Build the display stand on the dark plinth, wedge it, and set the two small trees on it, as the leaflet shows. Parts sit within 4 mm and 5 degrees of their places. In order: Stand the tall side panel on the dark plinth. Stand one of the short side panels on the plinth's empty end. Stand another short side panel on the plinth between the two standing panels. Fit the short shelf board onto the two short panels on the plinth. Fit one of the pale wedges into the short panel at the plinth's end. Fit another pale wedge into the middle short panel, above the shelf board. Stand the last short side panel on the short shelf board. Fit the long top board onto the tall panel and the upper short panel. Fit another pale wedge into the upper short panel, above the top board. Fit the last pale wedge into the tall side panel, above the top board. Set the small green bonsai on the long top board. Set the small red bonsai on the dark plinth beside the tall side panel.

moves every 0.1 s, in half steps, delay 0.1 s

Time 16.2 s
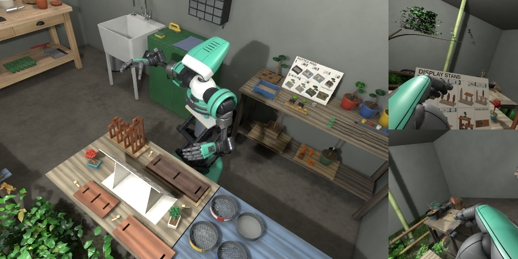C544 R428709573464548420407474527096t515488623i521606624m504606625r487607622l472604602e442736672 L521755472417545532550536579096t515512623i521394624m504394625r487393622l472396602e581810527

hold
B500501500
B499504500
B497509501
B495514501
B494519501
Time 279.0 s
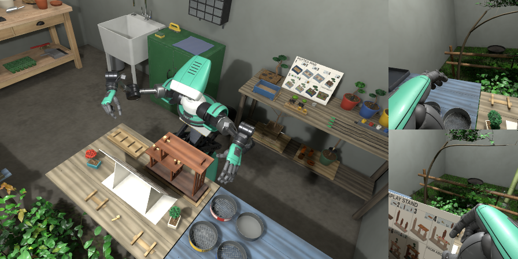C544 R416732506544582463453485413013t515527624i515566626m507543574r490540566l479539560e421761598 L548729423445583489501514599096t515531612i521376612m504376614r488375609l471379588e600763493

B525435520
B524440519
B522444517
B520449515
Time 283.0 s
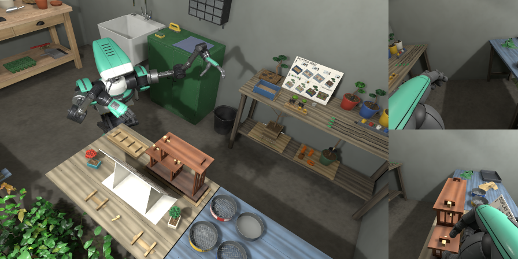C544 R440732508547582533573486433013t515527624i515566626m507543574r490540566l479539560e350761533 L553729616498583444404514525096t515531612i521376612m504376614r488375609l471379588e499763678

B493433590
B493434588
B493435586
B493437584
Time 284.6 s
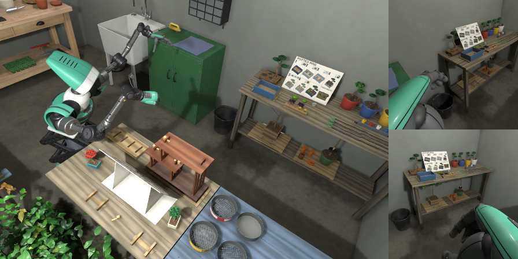C544 R464732544508582557599486507013t515527624i515566626m507543574r490540566l479539560e385761495 L463729700539583460416514447096t515531612i521376612m504376614r488375609l471379588e377763703

B496477531
B497482525
B497486520
B499489514
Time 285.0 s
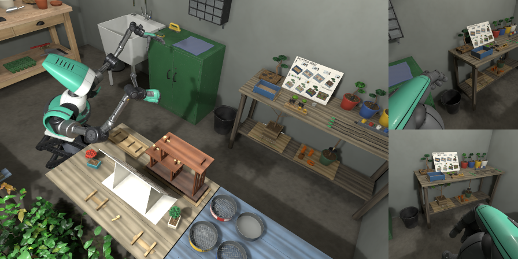C544 R465732549503582557598486515013t515527624i515566626m507543574r490540566l479539560e390761494 L450729704542583463421514440096t515531612i521376612m504376614r488375609l471379588e364763700

B499493508
hold
hold
hold
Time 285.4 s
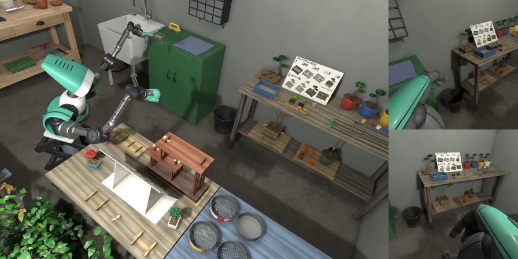C544 R465732550502582558597486517013t515527624i515566626m507543574r490540566l479539560e392761493 L447729705543583464422514439096t515531612i521376612m504376614r488375609l471379588e360763698

hold
hold
hold
R487502475500504500500t500499501i500501500
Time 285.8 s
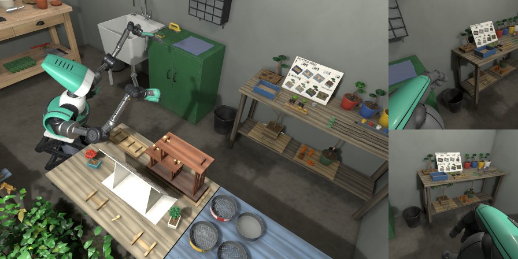C544 R465732550502582557597486517013t515527624i515566626m507543574r490540566l479539560e392761493 L447729705543583464422514439096t515531612i521376612m504376614r488375609l471379588e360763698

R477504448502510501500
R466504419502514501500t501499500
R458504404502516501500
R452504396503518503500
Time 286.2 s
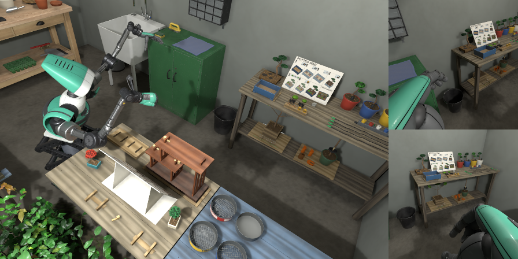C544 R460733538506581558598486510014t515526625i515567626m507543574r490540566l479539560e389765486 L447729705543583464422514439096t515531612i521376612m504376614r488375609l471379588e360763698

R450502397503520503500
R450500397501522503500
R450498397501522503500e444512439
R450498395503522503500e439510442
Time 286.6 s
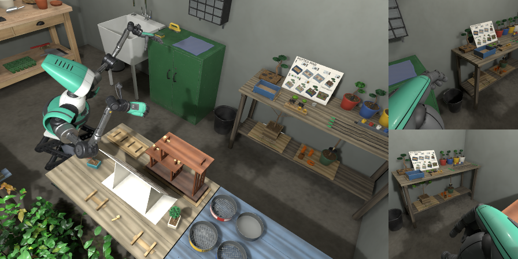C544 R451733517514580558599487495014t515526624i515567626m507543574r490540566l479539560e380770472 L447729705543583464422514439096t515531612i521376612m504376614r488375609l471379588e360763698

R450500395504522501500
R450500397504522501500
R452502398503524503500
R452504398503526503500
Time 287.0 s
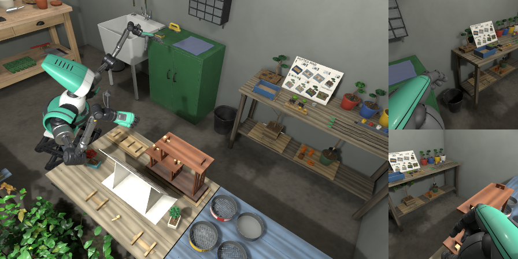C544 R441733496523579557597488479014t515526624i515567626m507543574r490540566l479539560e367772461 L447729705543583464422514439096t515531612i521376612m504376614r488375609l471379588e360763698

R452510398501526503500
R454516396501526503500
R457522395503528503500
R460530396505528504500
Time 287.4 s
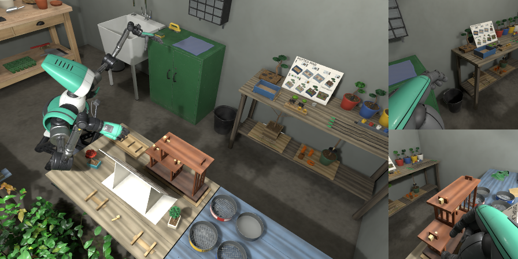C544 R432736475532578554591490461014t515526624i515567626m507543574r490540566l479539560e353774454 L447729705543583464422514439096t515531612i521376612m504376614r488375609l471379588e360763698

R462538399503528503500e372482473
R468544405501526503500e340446487
R470548412502526501500e348426502
R475554416504526501500e379436517
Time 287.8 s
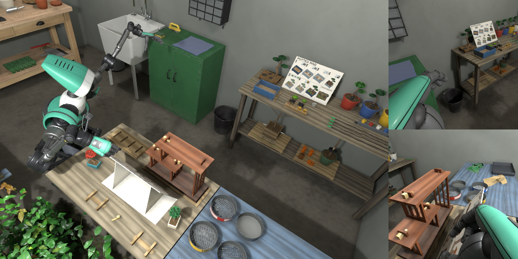C544 R426743457539578550584493446014t515526624i515567626m507543574r490540566l479539560e328770448 L447730705543583464422514439096t515531612i521376612m504376614r488375609l471379588e360763698

R476566412504526501500
R484578415503524503500
R487580418502524501500
R490584423502522501500
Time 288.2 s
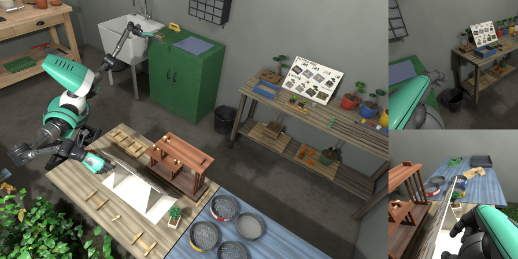C544 R422758438547577544572495431014t515526624i515567626m507543574r490540566l479539560e309761452 L447730705543583464422514439096t515531612i521376612m504376614r488375609l471379588e360764698

R492586428501520503500
R497590434501520503500
R499592434501520503500
R500594437502518501500
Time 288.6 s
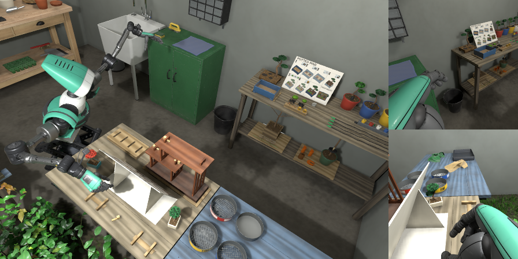C544 R421776423552577538561497421014t515526624i515567626m507543574r490540566l479539560e304760453 L447729705543583464422514439096t515531612i521376612m504376614r488375609l471379588e360764698

R501594439502516501500
R504596442501516503500
R506596445501516503500
R506592449500514500500
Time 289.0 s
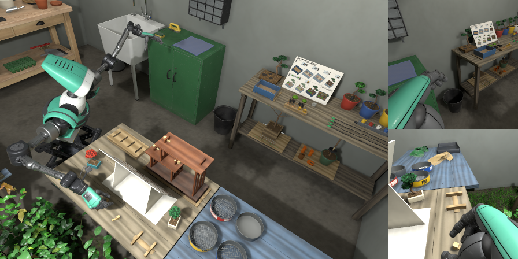C544 R422795410555576533552499415014t515526624i515567626m507543574r490540566l479539560e305761452 L447729705543583464422514439096t515531612i521376612m504376614r488375609l471379588e360764698

R506582456500512500500
R504566463499510502500
R502550473499508502500
R501530484
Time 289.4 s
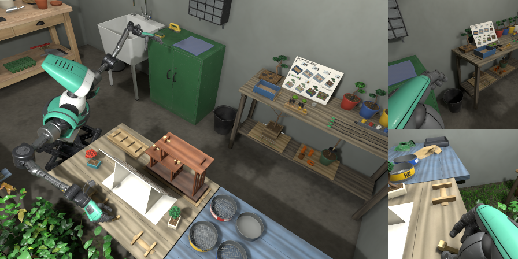C544 R424811401557577529545500411014t515526624i515567626m507543574r490540566l479539560e311764451 L447729705543583464422514439096t515531612i521376612m504376614r488375609l471379588e360764698

hold
R500500500500502500500
hold
hold
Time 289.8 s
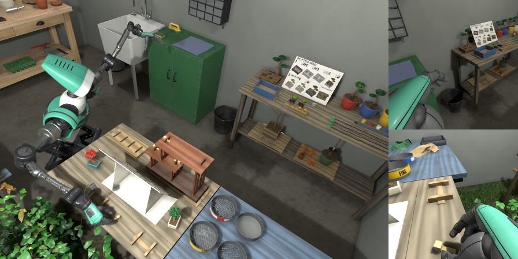C544 R424813400558577528544500410014t515526624i515567626m507543574r490540566l479539560e312765450 L447729705543583464422514439096t515531612i521376612m504376614r488375609l471379588e360764698

R513512504500498500500
R528526509
R534534513501498498500
R526528511
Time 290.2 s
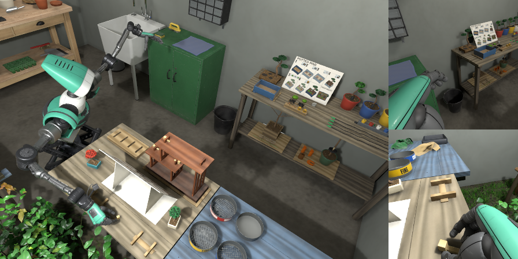C544 R428817401558577529545500410014t515526624i515567626m507543574r490540566l479539560e314766450 L447729705543583464422514439096t515531612i521376612m504376614r488375609l471379588e360764698

R515518507
hold
hold
hold
Rt500503500i500496500
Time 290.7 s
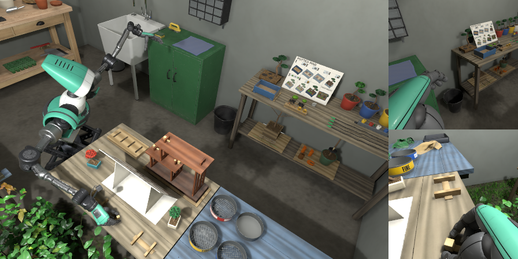C544 R430820403558576529545500411014t515526624i515567626m507543574r490540566l479539560e317768449 L447729705543583464422514439096t515531612i521376612m504376614r488375609l471379588e360764698

Rt499505500i500494500
Ri500494500
Rt500504500i501493500
Rt500504500i501494500
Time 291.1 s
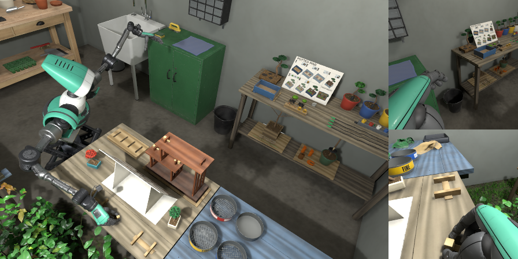C544 R430820403558576529545500411007t515530624i515561626m507543574r490540566l479539560e317768449 L447729705543583464422514439096t515531612i521376612m504376614r488375609l471379588e360764698

Rt500504500i501493500
Rt500501500i500497499
Rt501510497i502489496m500500499r500500499l500501499
Rt502520493i503480491m500500497r500500497l501500497
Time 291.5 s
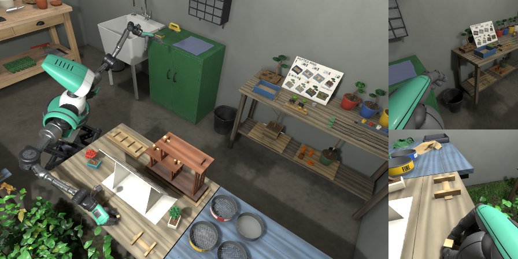C544 R430820403558576529545500411004t515531625i516557626m507543574r490540566l479539560e317768449 L447729705543583464422514439096t515531612i521376612m504376614r488375609l471379588e360764698

Rt503526489i505476488
Rt503525490m500500497r500500497l501501497
Rt503526490i505475489m500500497r500500497l501500497
Rt503525490m500500497
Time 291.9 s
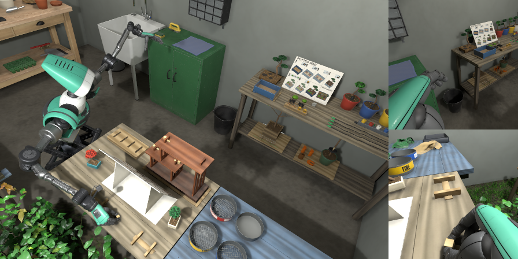C544 R430820403558576529545500411001t515533624i516556625m507543571r490540563l479539556e317768449 L447729705543583464422514439096t515531612i521376612m504376614r488375609l471379588e360764698

Rm500500497r500500497l500500498
hold
Ri505475488m500500497r500501498l501499500
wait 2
Rr500500499
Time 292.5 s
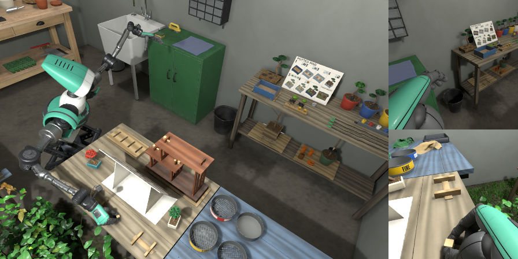C544 R430820403558576529545500411001t515534624i516556626m507544566r490541559l479539554e317768449 L447729705543583464422514439096t515531612i521376612m504376614r488375609l471379588e360764698

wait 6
R499474502
R499448504500498500500
R496420511498492499500
R493406521500486500500
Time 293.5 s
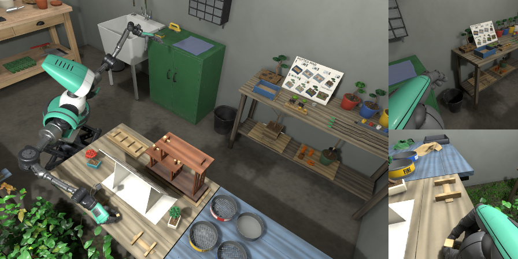C544 R430815403558576529545500411001t515533624i516556626m507544565r490541559l480538554e316767449 L447729705543583464422514439096t515531612i521376612m504376614r488375609l471379588e360764698

R491396528500484500500
R491394535500482500500
R494392538500480500500
R495392540502478501500
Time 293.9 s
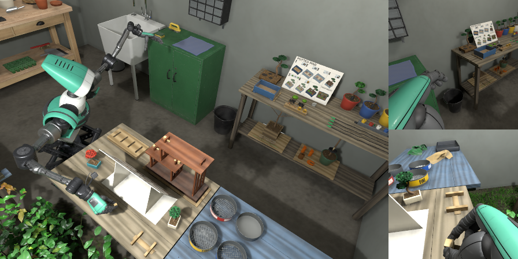C544 R428795408555576534554499416001t515533624i516556626m507544565r490541559l480538554e312765450 L447729705543583464422514439096t515531612i521376612m504376614r488375609l471379588e360764698

R496396543502478501500
R500396546500476500500
R502398551500474500500
R505402556500472500500
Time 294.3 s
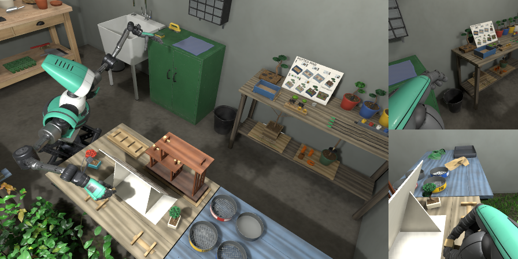C544 R427774418549577542566499425001t515533624i516556626m507544565r490541559l480538554e314765450 L447729705543583464422514439096t515531612i521376612m504376614r488375609l471379588e360764698

R507408561500472500500
R511412569502470501500
R516420579502466501500e601526500
R520432587500464500500
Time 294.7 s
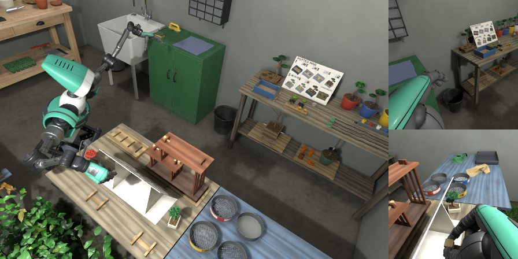C544 R428755430539577551579499439001t515533624i516556626m507544565r490541559l480538554e328771448 L447729705543583464422514439096t515531612i521376612m504376614r488375609l471379588e360764698

R523446596500464500500
R527466604500462500500
R530486607500464500500
R528502608500464500500
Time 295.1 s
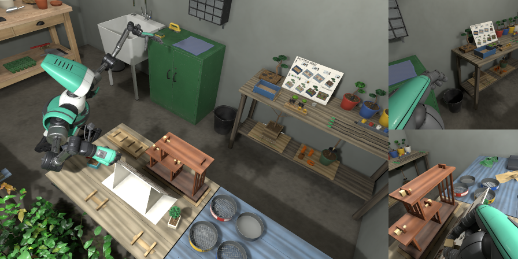C544 R431744449525577559592499461001t515533624i516556626m507544565r490541559l480538554e346772451 L447729705543583464422514439096t515531612i521376612m504376614r488375609l471379588e360763698

R523516609502468501500
R519522609502470501500e517514506
R512526609502472501500
R505526607500474500500
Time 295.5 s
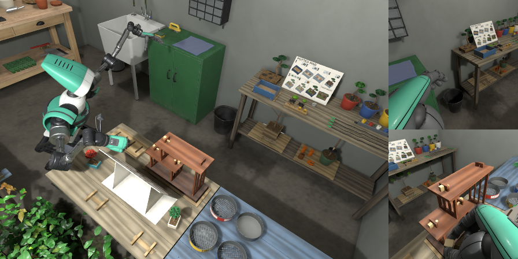C544 R436746472511577563599500483001t515533624i516556626m507544565r490541559l480538554e352774453 L447729705543583464422514439096t515531612i521376612m504376614r488375609l471379588e360763698

R496520608500476500500
R486514607502480501500
R476504599502482501500
R472496585502486501500
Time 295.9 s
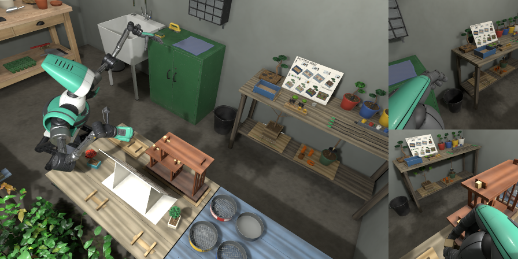C544 R435750494500577564600500500001t515533624i516556626m507544565r490541559l480538554e355777454 L447729705543583464422514439096t515531612i521376612m504376614r488375609l471379588e360763698

R474488565501490498500
R478488548500494500500e504494501
R486490525500496500500
hold
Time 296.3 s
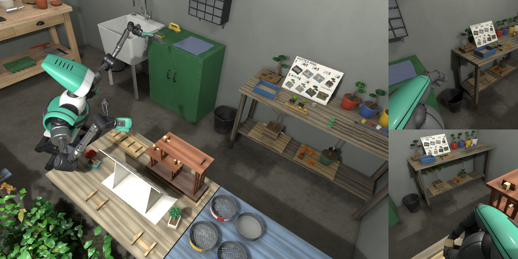C544 R430749508495577564600500508001t515533624i516556626m507544565r490541559l480538554e357778455 L447730705543583464422514439096t515531612i521376612m504376614r488375609l471379588e360763698

hold
hold
R500500500
hold
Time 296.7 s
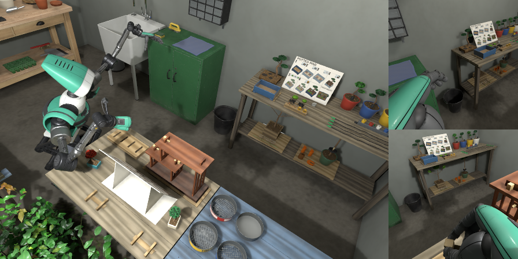C544 R429749509494577564600500509001t515533624i516556626m507544565r490541559l480538554e357777455 L447729705543583464422514439096t515531612i521376612m504376614r488375609l471379588e360763698

hold
R502500501
hold
R500500500
hold
R498498499 L498498499
R496486501e504496506 L496484501e506494496
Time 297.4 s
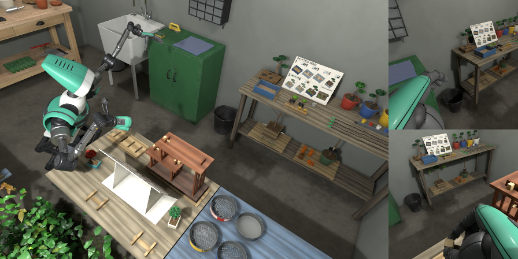C544 R429749510494577564600500509001t515533624i516556626m507544565r490541559l480538554e357777455 L447729705543583464422514439096t515531612i521376612m504376614r488375609l471379588e360763698

R493468502501500498500e507484511 L494466500501500498500e511480491
R493448502e508466515 L492448499e513462487
R494442500e509458518 L492442499e516454484
R498440499e511454518 L496440499500500500500e517448480
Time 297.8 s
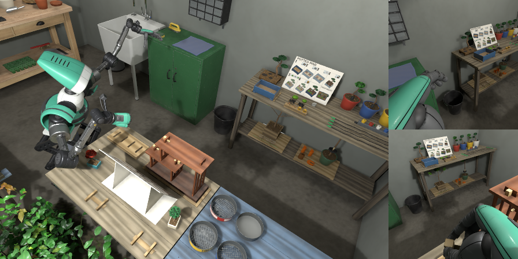C544 R428741510495576564600499509001t515533624i516556626m507544565r490541559l480538554e358774457 L446722705544582464422515439096t515531612i521376612m504376614r488375609l471379588e362760696

R502456501e505460516 L504454501e511456485
R504462499e501462515 L506462500e507458485
R504462501e499460515 L506462500e504458487
R504470501e496464513 L504470499e504464489
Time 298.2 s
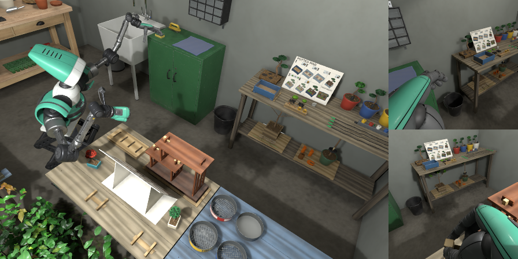C544 R428731510495576564600499509001t515533624i516556626m507544565r490541559l480538554e359765460 L446712705544582464422515439096t515531612i521376612m504376614r488375609l471379588e365750693

R504488499499500502500e501484511 L504488499501500503500e508484488
R504500499e504498508 Le509498490
hold
hold
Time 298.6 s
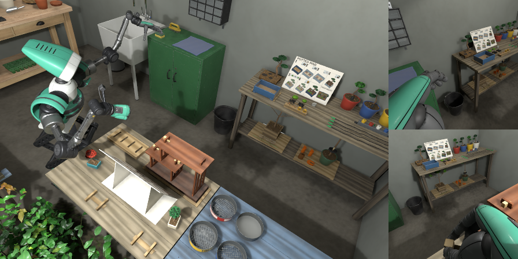C544 R429729510494576564600500509001t515533624i516556626m507544565r490541559l480538554e359761463 L447710705543583464422514439096t515531612i521376612m504376614r488375609l471379588e366746691

L498496499
hold
B500501498
B501504495
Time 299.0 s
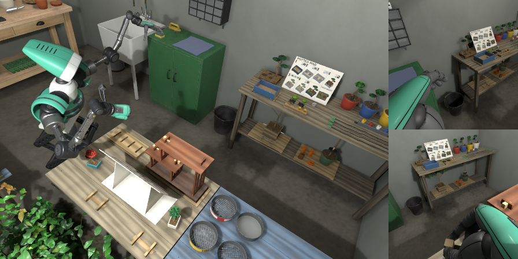C544 R429729510494577564600500509001t515533624i516556626m507544565r490541559l480538554e360761463 L447709705543583464422514439096t515531612i521376612m504376614r488375609l471379588e366745690

R500500500 B501508489
B502513483
B503517477
B504520472
